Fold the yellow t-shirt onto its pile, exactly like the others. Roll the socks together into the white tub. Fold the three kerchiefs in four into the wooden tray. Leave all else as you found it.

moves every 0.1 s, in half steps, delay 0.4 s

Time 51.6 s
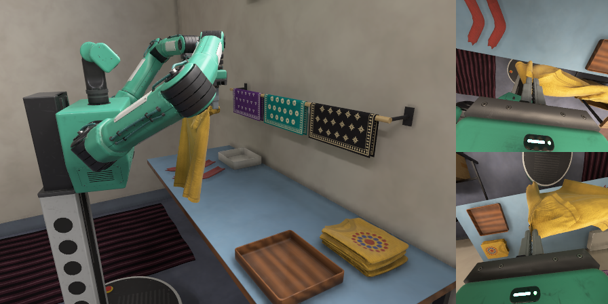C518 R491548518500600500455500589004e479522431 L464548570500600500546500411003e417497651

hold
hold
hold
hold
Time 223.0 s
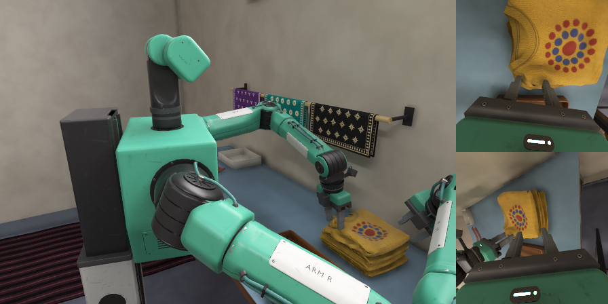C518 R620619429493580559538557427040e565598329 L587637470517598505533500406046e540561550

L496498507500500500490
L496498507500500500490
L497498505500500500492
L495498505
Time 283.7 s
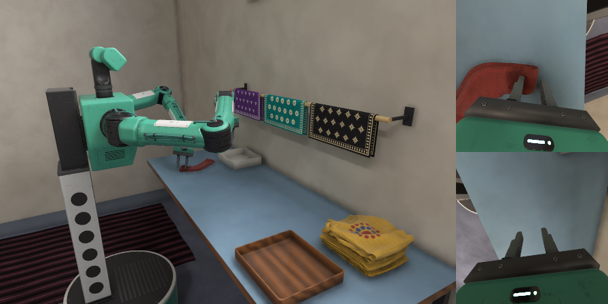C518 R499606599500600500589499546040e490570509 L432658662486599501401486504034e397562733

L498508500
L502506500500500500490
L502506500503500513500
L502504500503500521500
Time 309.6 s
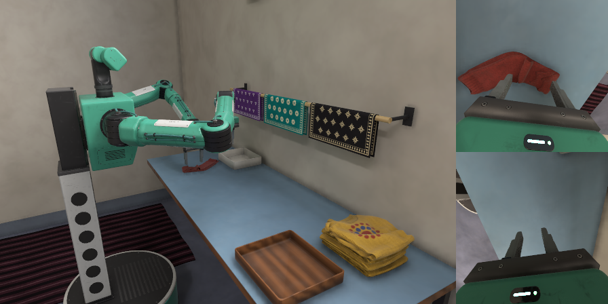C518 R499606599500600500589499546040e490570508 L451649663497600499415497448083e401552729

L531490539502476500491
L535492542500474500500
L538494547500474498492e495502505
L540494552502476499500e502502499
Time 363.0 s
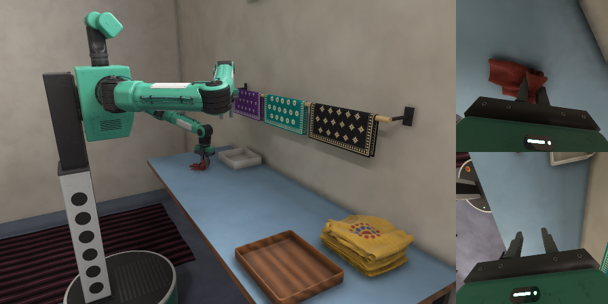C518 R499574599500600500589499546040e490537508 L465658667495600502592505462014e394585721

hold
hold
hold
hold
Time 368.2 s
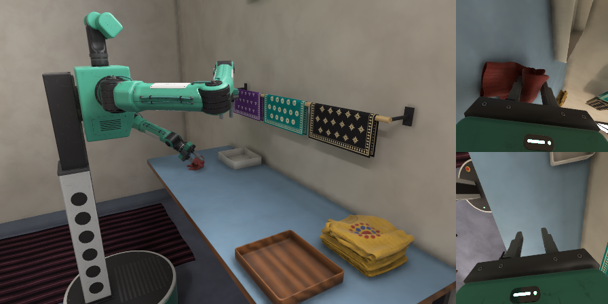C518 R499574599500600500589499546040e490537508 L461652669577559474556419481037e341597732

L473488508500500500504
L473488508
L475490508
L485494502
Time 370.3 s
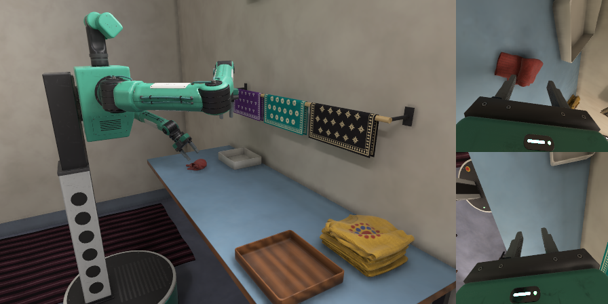C518 R499574599500600500589499546040e490537509 L451642673561577479572436475068e344584741

L507500496510500532504
L511500497511500530500
L512500495511500530505
L514502493511500530500
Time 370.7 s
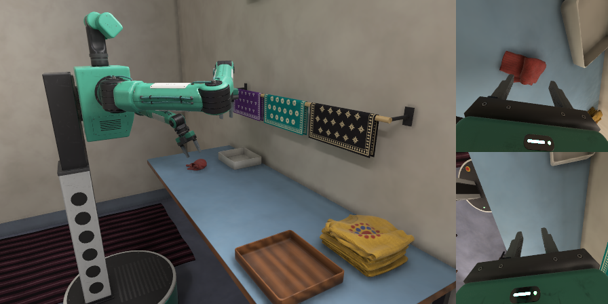C518 R499574599500600500589499546040e490537509 L451640672542589486585455471077e359580740

L514504493511502530504
L516506494511502530500
L516506494511500530500
L509502496508500518500
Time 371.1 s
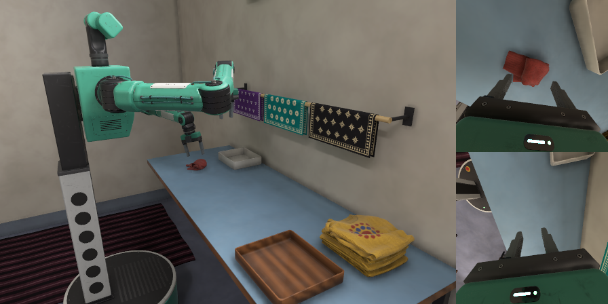C518 R499574599500600500589499546040e490537508 L454641671518598493593481469086e373579736

L502500499
hold
hold
hold
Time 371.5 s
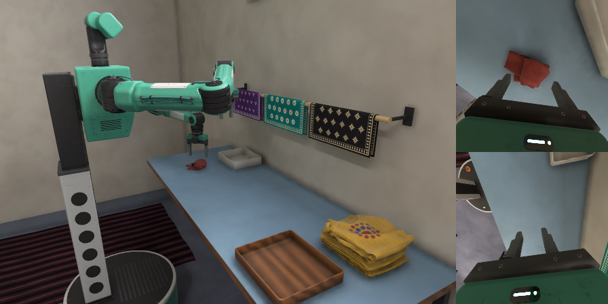C518 R499574599500600500589499546040e490537508 L457642670496600501594504467090e387579729

L498498500
L500512498500502500500
L503536497499508498500
L503550495499512498503e505514489
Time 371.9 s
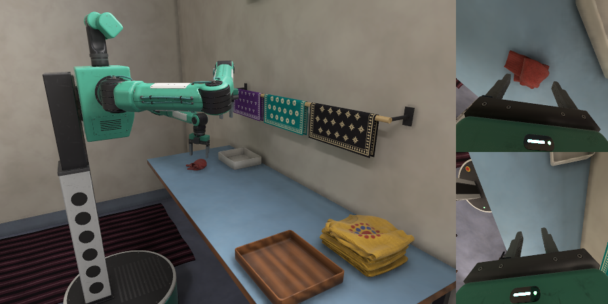C518 R499574599500600500589499546040e490537508 L458642670493600502594507467090e389578728

L503548497499514498500
L502536499500512498500
L500530500500506498500
L498524500
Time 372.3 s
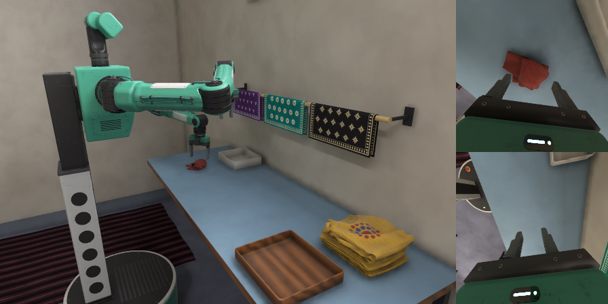C518 R499574599500600500589499546040e490537508 L458646669494600502593507465090e389580727

L496520499
L498514500
L498510500
L496504501500500500491
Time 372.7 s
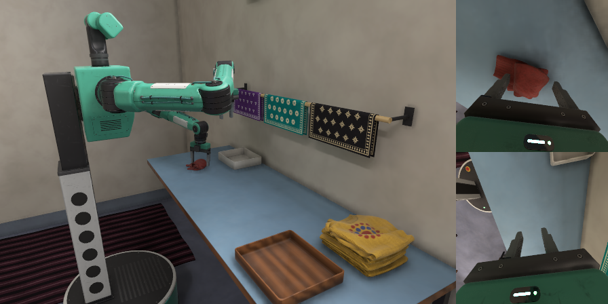C518 R499574599500600500589499546040e490537508 L459655669495600502590506458093e390582725

L491500504
L488498505500500500490
L488498505
L488498505500500500490
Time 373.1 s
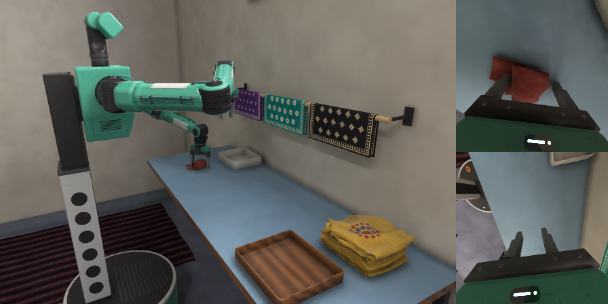C518 R499574599500600500589499546040e490537508 L459658669495600502591505458093e390584725

L486500505
L486500505500500500490
L486498505
L488498505500500500490
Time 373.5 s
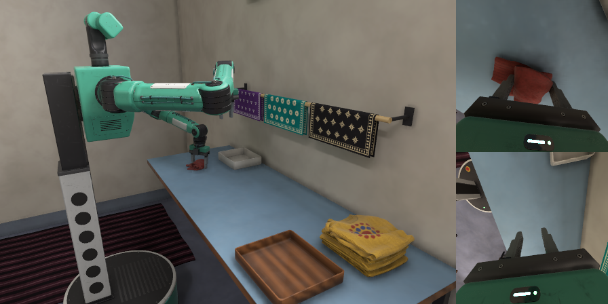C518 R499574599500600500589499546040e490537508 L457659670495600502590506458074e388584725

L488498505
L486498505500500500490
L486498505
L488500505500500500490
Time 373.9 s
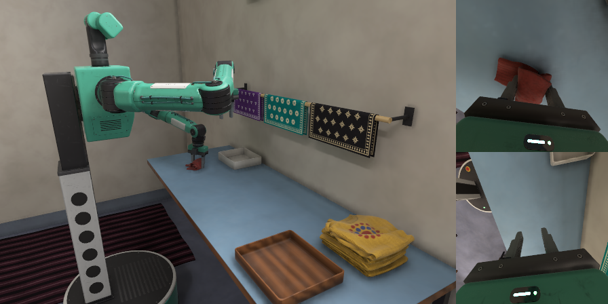C518 R499574599500600500589499546040e490537508 L456659671495600502590506458054e386584727

L489500503500500500490
L487500503500500500490
L486498505
L488500505
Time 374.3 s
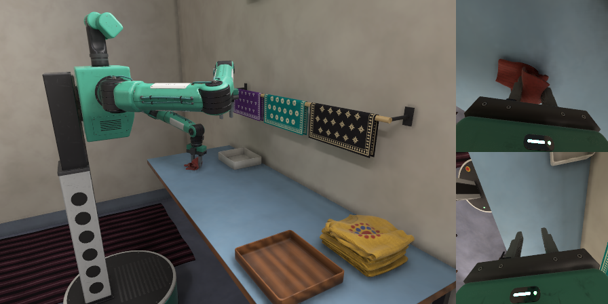C518 R499574599500600500589499546040e490537508 L453658672495600502591506458034e384584728

hold
hold
L498498500500500500492
hold
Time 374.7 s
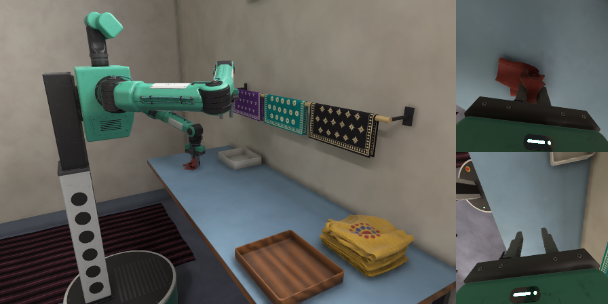C518 R499574599500600500589499546040e490537508 L451658673495600502590505458017e383584729

hold
hold
hold
L498500500500500500505
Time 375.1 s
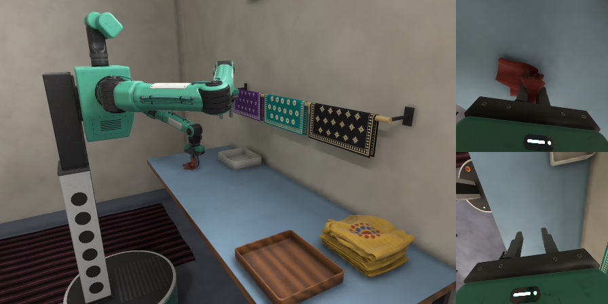C518 R499574599500600500589499546040e490537508 L450658673495600502591505458015e382584730

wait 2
L500496500
L505476503497498495500
L513454505496496491500e494478515
L518444509495496488500e496474517
L524446510495494488500e498476514
L533450515495494488500
L542452521495494488500
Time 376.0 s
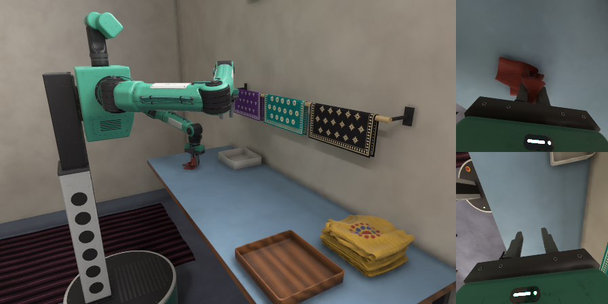C518 R499574599500600500589499546040e490537508 L451657673496600502591504458015e382583730

L551456527495494488500
L556458533497494487500
L559466534497494487500
L561476534495492486500
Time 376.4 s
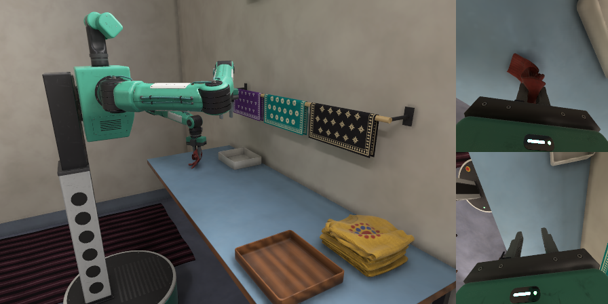C518 R499574599500600500589499546040e490537508 L456646675504600498592495462015e380578734

L560486532495494486500
L559492528497496487500e517496492
L560494526497496487500e521496491
L560496526495496486500e519500488
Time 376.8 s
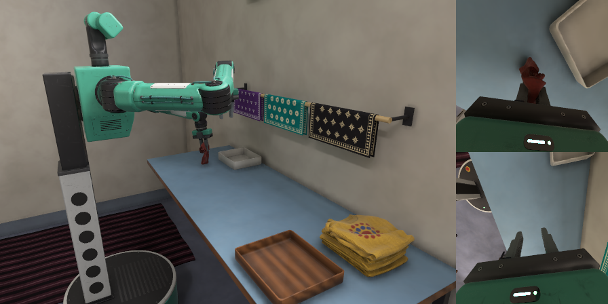C518 R499574599500600500589499546040e490537508 L468638682513599495593486466015e382575734

L559496528495496486500
L556496525497496487500
L533498515
L511498505
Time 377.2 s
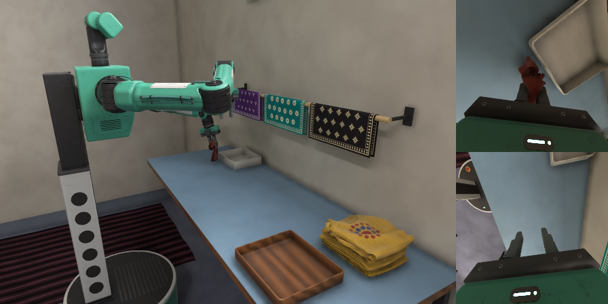C518 R499574599500600500589499546040e490537508 L481636688522597493593477470015e385574733

hold
hold
hold
hold
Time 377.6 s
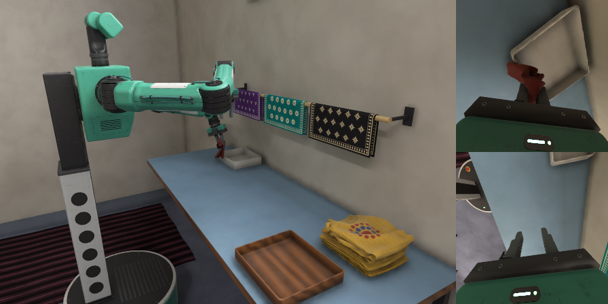C518 R499574599500600500589499546040e490537508 L492635693529595491591470472015e388575731

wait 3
L525502500498500493500
L549508500497500489500
L558512498497500489500
L554514497497500489500
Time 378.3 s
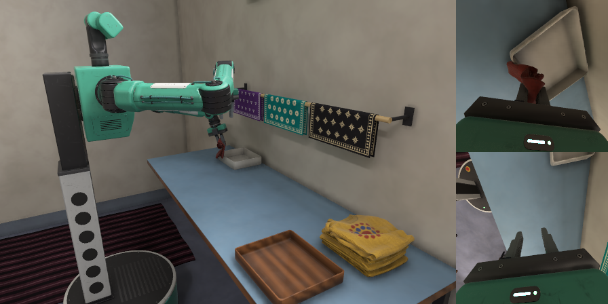C518 R499574599500600500589499546040e490537508 L492635693529595491591470472015e388575731

L550514496497500487500
L545516495497500487500e527510474
L541518492497500487500
L540522490497500487500
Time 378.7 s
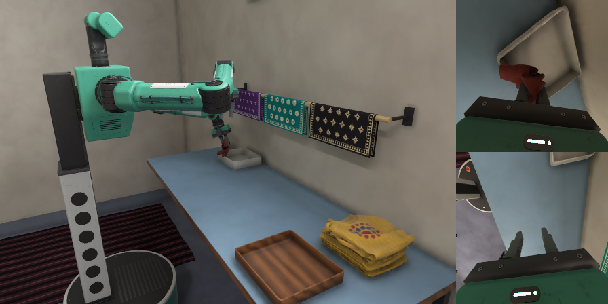C518 R499574599500600500589499546040e490537508 L500637693534593489589465473015e392577727

L538528487497498489500
L534528488497498489500
L528526489497500487500
L521522491497500487500
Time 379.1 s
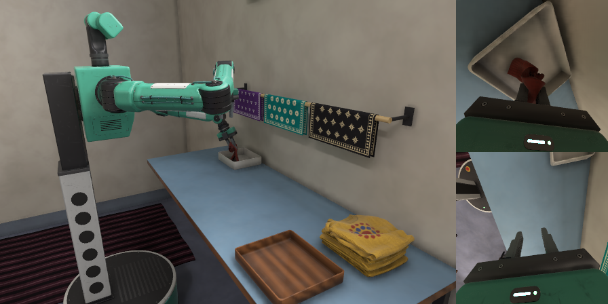C518 R499574599500600500589499546040e490537508 L510641692540591487587458474015e397579722

L514518493497500487500
L508514494495500486500
L505510495496500484500
L503508497496500484500
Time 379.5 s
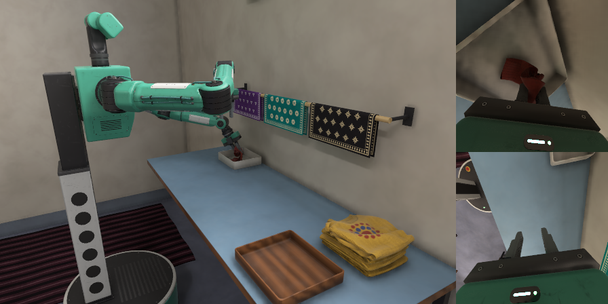C518 R500574599500600500589499546040e490537508 L519648689548586485583450475015e401583716

L501506496496500484500
L500502498495500486500
hold
hold
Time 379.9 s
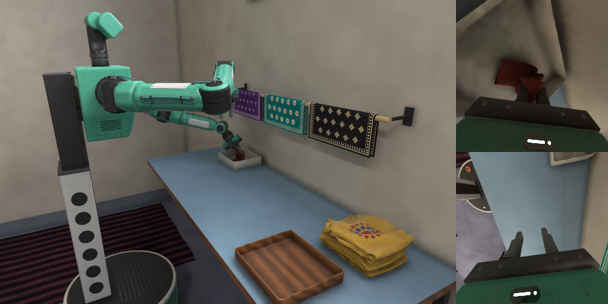C518 R499574599500600500589499546040e490537508 L521651688555582483578443476014e400587714

L498498500500500498500
hold
hold
hold
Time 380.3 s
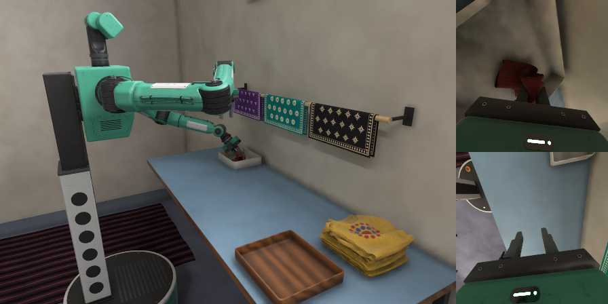C518 R499574599500600500589499546040e490537508 L522653687562576481573435478014e397590714

hold
L498496501
hold
hold
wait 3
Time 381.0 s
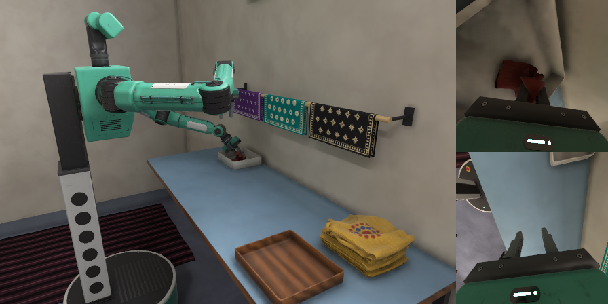C518 R499574599500600500589499546040e490537508 L522653688563575481572434478014e397590714

hold
L494496499500500500510
L492494500500500500516
L489492501
L489490501500500500507
L491490502
L491490502
L483488504
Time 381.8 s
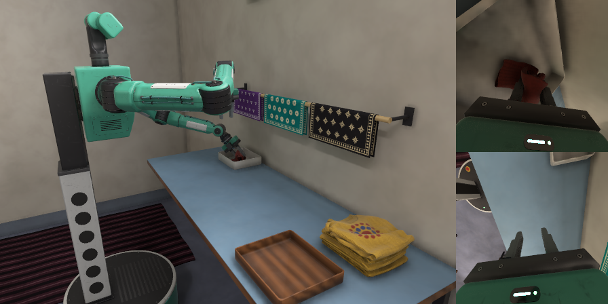C518 R499574599500600500589499546040e490537508 L521652688563576481572435478030e396590714

L476486506500500500504e485492519
L473486508
L474484506
L474484506
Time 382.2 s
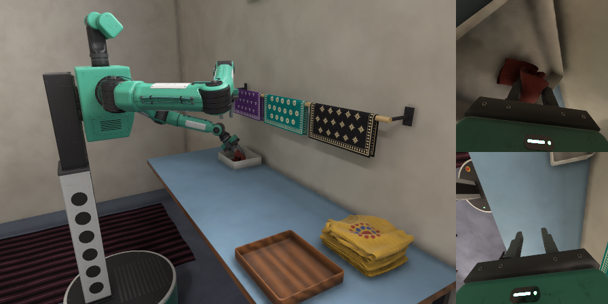C518 R499574599500600500589499546040e490537508 L520650688563576481572435478038e395590716

L474484506498500500504
L474484506
L476484506
L484490504
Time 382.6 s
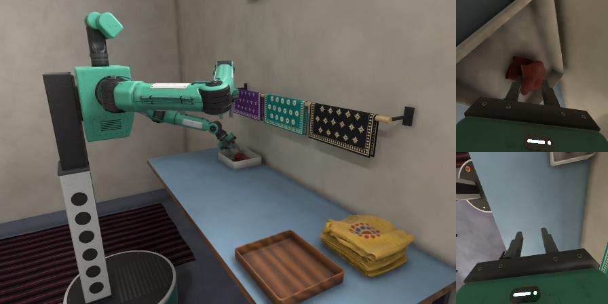C518 R499574599500600500589499546040e490537508 L515648689563576481572435478042e391589721

L491496502
hold
hold
hold
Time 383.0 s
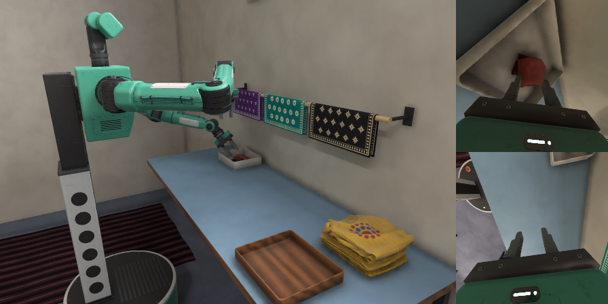C518 R499574599500600500589499546040e490537508 L510645691563575481572434478046e386588725

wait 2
L498496500
L489484503
L479472509500500500503
L471462509
L466460506500502500500
L457458499504508507500e485470527
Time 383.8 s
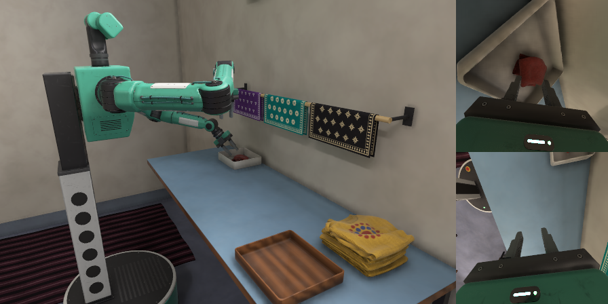C518 R499574599500600500589499546040e490537508 L510645691563575481572434478046e385588725

L452456496506514516500
L444452492508516518500
L438452490507518520500
L441450489507518520500
